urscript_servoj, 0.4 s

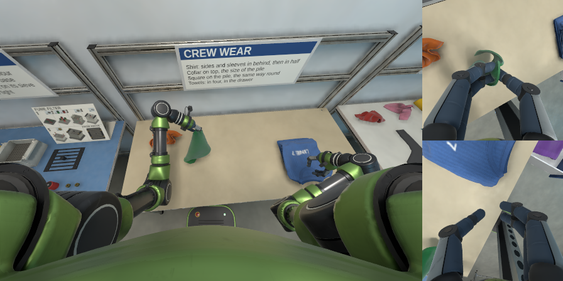R joints 61 8 104 43 -109 103, 347 -553 1088, 0 0 -100, -85 -53 0, 26, tips 0 -22 146, 12 21 147, -12 21 146. L joints 0 13 108 59 -110 87, 546 86 1172, 27 -30 -92, -40 -90 18, 0, tips 0 10 144, 12 -3 146, -12 -2 145. Torso joints 839. Base. Head 0 60. Camera 100 -1 1828, 49 0 -87, 0 -100 0
servoj([1.0662, 0.1415, 1.8225, 0.7488, -1.8979, 1.7918]) # right
rq_move(203) # right
set_thumb([0.000, -0.022, 0.146]) # right
set_index([0.012, 0.021, 0.147]) # right
set_middle([-0.012, 0.021, 0.146]) # right
servoj([-0.0055, 0.2190, 1.8844, 1.0360, -1.9173, 1.5249]) # left
rq_move(255) # left
set_thumb([0.000, 0.010, 0.144]) # left
set_index([0.012, -0.003, 0.146]) # left
set_middle([-0.012, -0.002, 0.145]) # left
set_torso([0.839])
set_base([0.000, 0.000, 0.0000])
set_head([0.0008, 1.0514])

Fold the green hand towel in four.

rq_move(204) # right
set_index([0.012, 0.021, 0.146]) # right
servoj([-0.1140, 0.2565, 1.7493, 0.9629, -1.8958, 1.4968]) # left
set_thumb([0.000, -0.021, 0.123]) # left
set_index([0.012, 0.021, 0.131]) # left
set_middle([-0.012, 0.022, 0.131]) # left
set_base([0.000, 0.000, 0.0001])
